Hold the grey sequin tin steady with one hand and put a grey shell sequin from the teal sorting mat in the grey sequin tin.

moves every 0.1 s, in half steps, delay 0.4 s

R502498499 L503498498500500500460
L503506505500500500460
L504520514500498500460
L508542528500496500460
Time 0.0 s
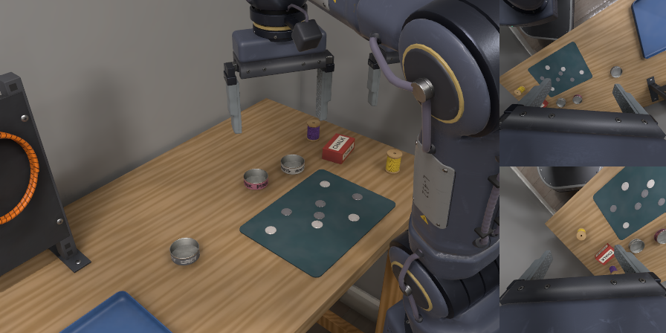C535 R565608456500600500402500478110e621536404 L505586400500600500402500478110e536532329

L510562543501494502460
L512580554500492500460
L512588556500492500471
L512590554501492502500
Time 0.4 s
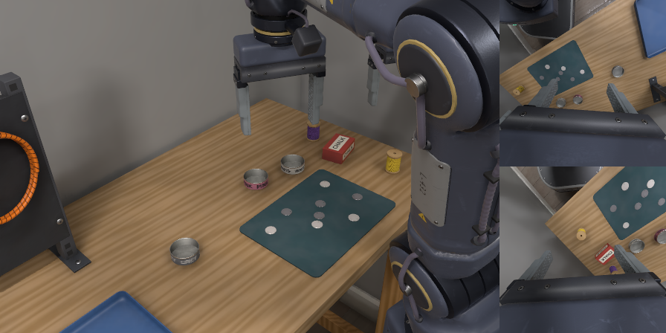C535 R565608457500600500402500478110e621536404 L505589403500600500403500477080e536532330

L514594553503492501500
L511596548503492501500
R503498498 L509598541502492499500
L509598534502492499500
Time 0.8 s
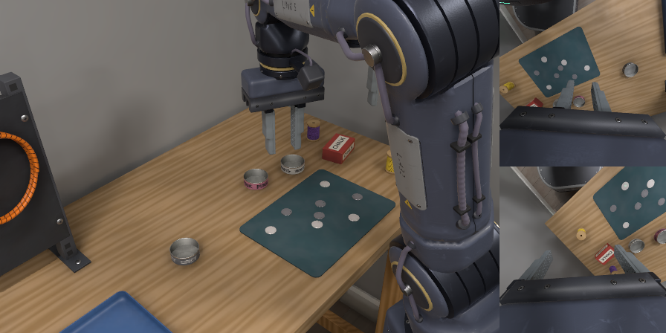C535 R565608457500600500402500478110e621536404 L507605413500600499404500473030e530531340

L507596526501492502500
L505578516501492502500
L504556507
L501530502
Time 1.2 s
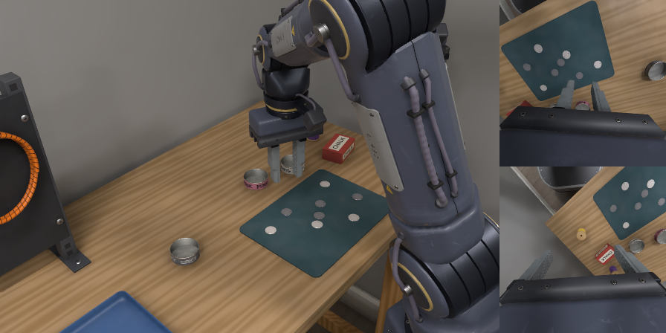C535 R565608457500600500402500478110e621536404 L509626423501600499406500467030e523531355

hold
hold
hold
hold
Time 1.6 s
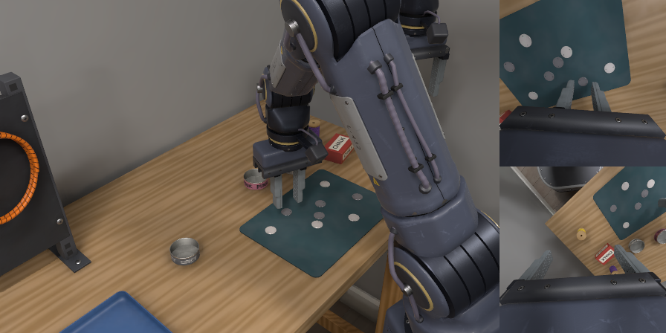C535 R565608457500600500402500478110e621536404 L510645428500600500407500462030e518535368

hold
L503496498
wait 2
L502500499
L502508499
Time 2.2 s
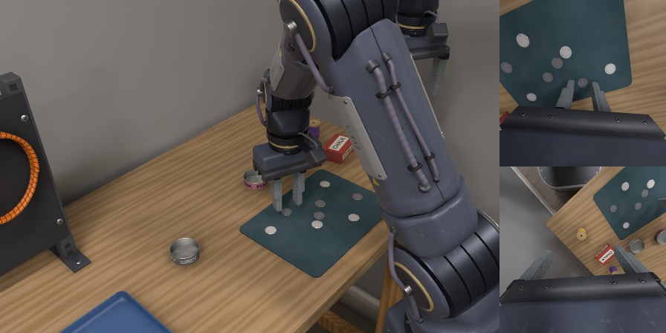C535 R565608457500600500402500478110e621536404 L510645428500600500407500462030e517535369

L503516501
L503518501
L503516501
L502512499
L502506499
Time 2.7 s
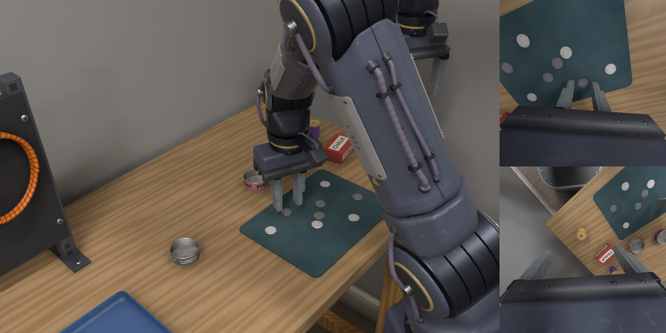C535 R565608456500600500402500478110e621536404 L510646427500600500407500462030e517535369

L502504499
L502504499
L502504499500498500497
R502500499
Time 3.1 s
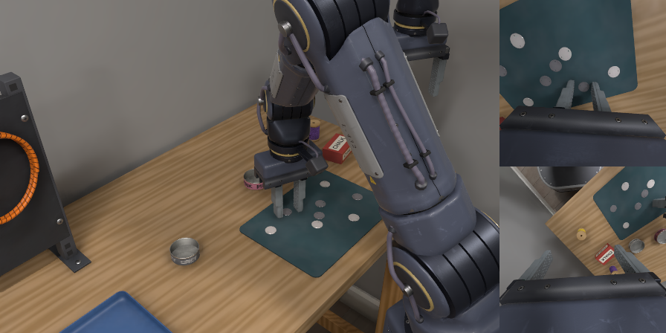C535 R565608457500600500402500478110e621536404 L510650428500600500407500462030e516536372

L502506499500500500500
L502506499500500500497
hold
L502504499500500500497
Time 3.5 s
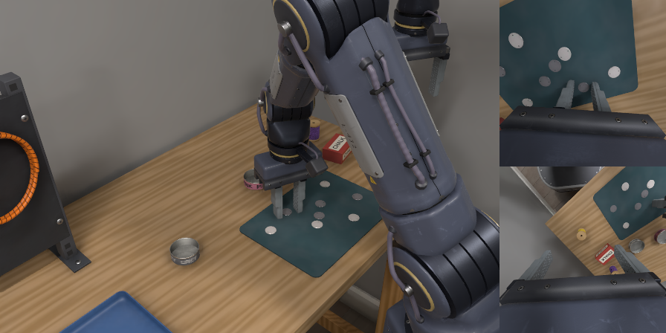C535 R565608456500600500402500478110e621536404 L510650428500600500408500462030e516536372

hold
L502504499500500500497
hold
L501504497500500500497
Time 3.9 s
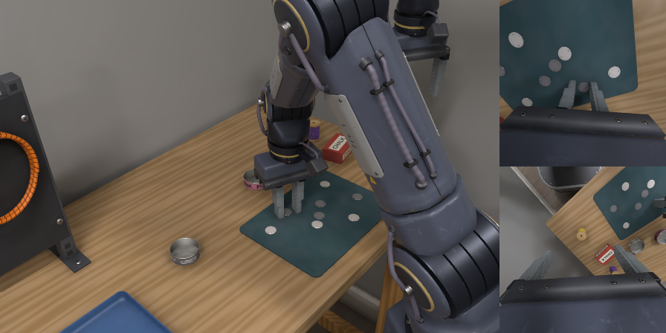C535 R565608456500600500402500478110e621536404 L510650428500600500408500462025e516536372

hold
hold
hold
hold
R493500493499504503460 L494488494
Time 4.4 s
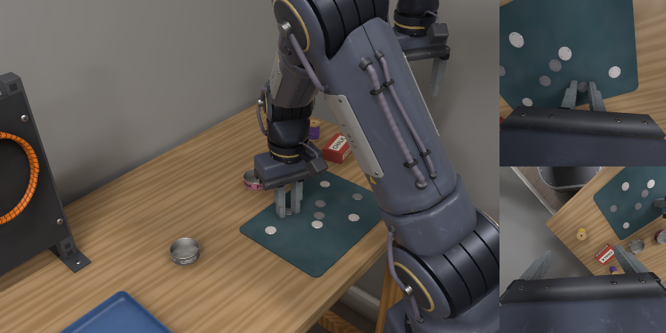C535 R565608456500600500402500478110e621536404 L510650428500600500408500462019e516536372

R480502487499508506460 L483470487
R462504477495514510460 L458454474
R447508467492522514500 L434452461
R430512459490528518462 L416460451
R416514451488532522500 L408470447
R409514448484536524500 L407480445
